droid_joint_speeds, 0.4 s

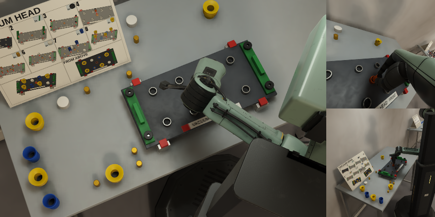R joints -82 -19 119 -37 -94 77, 236 266 950, 0 0 -100, 100 1 0, 3, tips 20 40 148, 21 70 150, 8 54 76, -14 52 67. Torso joints 837. Base. Camera -296 164 2245, 30 13 -94, 41 -91 1

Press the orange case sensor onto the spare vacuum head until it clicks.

[0.00, -0.01, -0.12, 0.00, 0.11, 0.08, 1.00, 0.000, 0.003, -0.003, 0.001, -0.003, -0.003, 0.000, 0.000, 0.000, 0.000, 0.000, 0.000, 0.000, 0.000, 0.000, 0.000]
